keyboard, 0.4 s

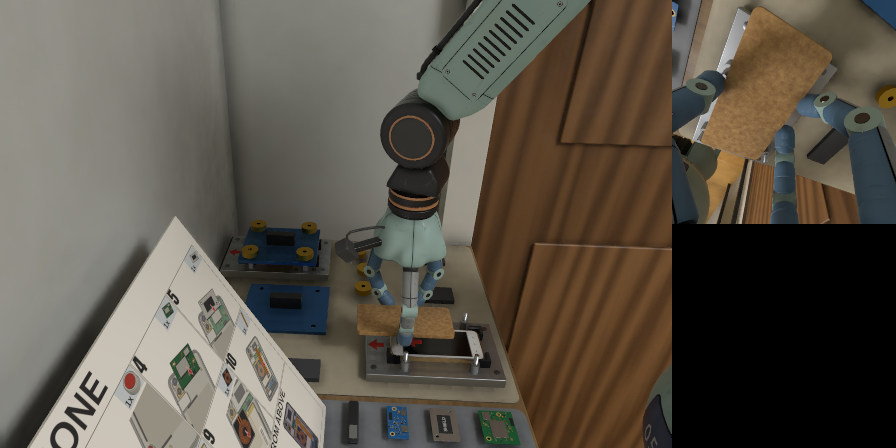R 98 446 555, 0 100 2, 4 -2 100, 49, tips 0 -58 146, 17 11 148, -17 11 147. Base. Camera 519, 1 50 86, 100 -2 0

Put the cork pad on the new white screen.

> d40 f23 w6 i1 x15
